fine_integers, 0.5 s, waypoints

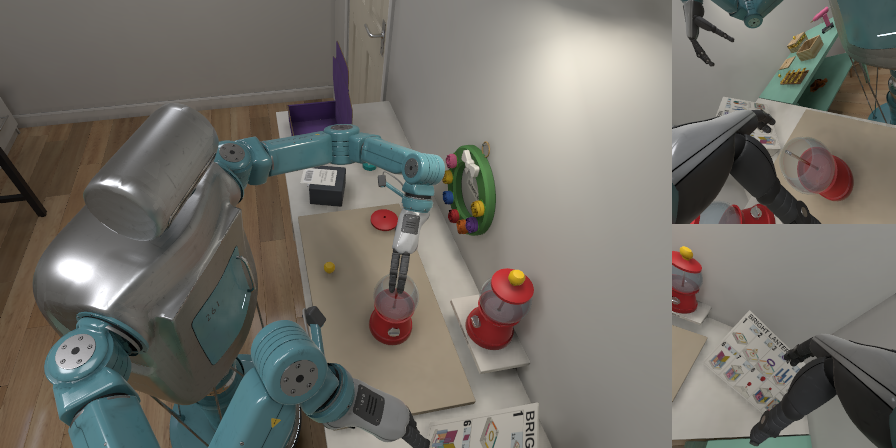R 499 -211 414, 0 0 -100, 100 0 0, 96, tips 15 -12 123, 21 106 124, 4 106 125. L 471 207 255, 1 0 -100, -6 100 0, 96, tips 15 28 115, 22 -129 109, 4 -125 113. Base. Camera 499 -402 1051, -19 64 -75, 96 29 0
49894,-21073,41434,-22199,-22218,-2,9600,1502,-1200,12308,2122,10562,12426,404,10632,12533,47083,20707,25485,-966,31350,8,9600,1510,2766,11491,2151,-12854,10865,405,-12511,11319,0,0,0

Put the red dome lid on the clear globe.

49895,-21013,41444,-22201,-22221,4,9600,1500,-1198,12309,2123,10560,12426,403,10630,12534,43458,34329,26095,-960,31376,3,9600,1526,2990,11286,2147,-12308,11290,408,-12420,11406,-11,18,0
